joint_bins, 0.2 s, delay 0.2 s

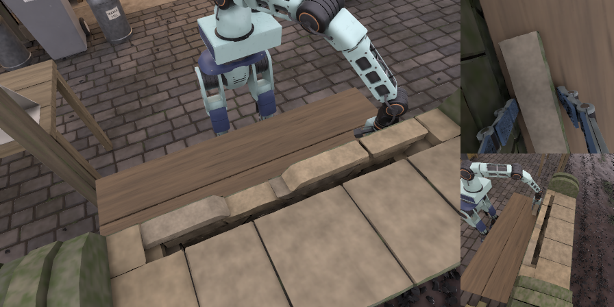R joints -17 78 22 65 -36 41 -42, 576 300 30, 6 1 -100, -100 -2 -6, 72. Torso joints 425. Base. Camera 950 -309 919, -57 13 -81, 35 93 -10

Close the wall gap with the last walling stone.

128 128 128 128 128 128 128 82 128 128 128 128
